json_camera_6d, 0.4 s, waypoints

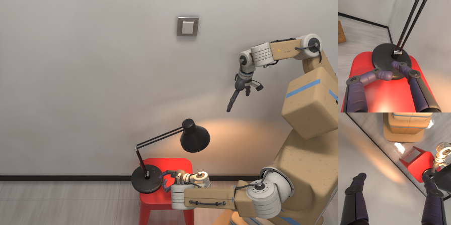R 314 -51 1313, -2 70 72, -70 50 -51, 126, tips 0 -74 146, 0 74 147. L -41 326 1447, -81 6 58, 18 -92 34, 0, tips 0 0 146, 0 -11 108. Camera 1803, 2 -70 -72
{"right": {"position": [0.314, -0.051, 1.313], "rotation": [0.716, 0.509, -0.478, -0.698, 0.503, -0.510], "gripper": 0.126, "thumb": [0.000, -0.074, 0.146], "index": [0.000, 0.074, 0.147]}, "left": {"position": [-0.041, 0.326, 1.447], "rotation": [-0.555, -0.380, -0.740, 0.176, -0.923, 0.342], "gripper": 0.000, "thumb": [0.000, 0.000, 0.146], "index": [0.000, -0.011, 0.108]}}

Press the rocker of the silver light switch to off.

{"right": {"position": [0.313, -0.051, 1.313], "rotation": [0.716, 0.510, -0.477, -0.698, 0.503, -0.509], "gripper": 0.126, "thumb": [0.000, -0.074, 0.146], "index": [0.000, 0.074, 0.147]}, "left": {"position": [-0.089, 0.277, 1.329], "rotation": [-0.662, -0.132, -0.738, 0.129, -0.990, 0.061], "gripper": 0.000, "thumb": [0.000, 0.000, 0.146], "index": [0.000, -0.012, 0.109]}}
